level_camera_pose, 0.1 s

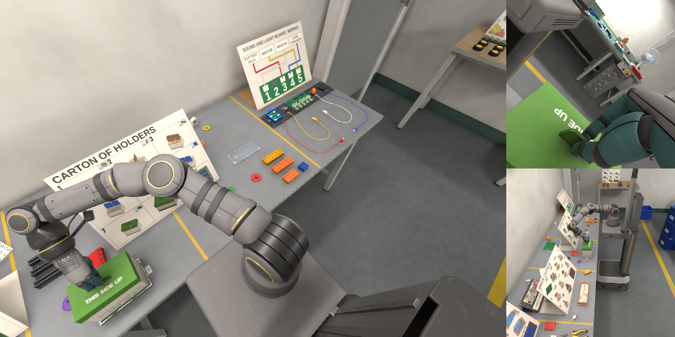R -391 619 86, 6 98 -16, 62 -17 -77, 0, tips 13 33 105, 14 45 106, 6 38 54. Base. Head -40 55. Camera 1550, 0 82 58, 100 0 0
R402655272506598484562483423000t500500500i500500500m500500500 B500500500 E500500

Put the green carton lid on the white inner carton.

R402656271507599488562487423000t501507498i501493498m500499500
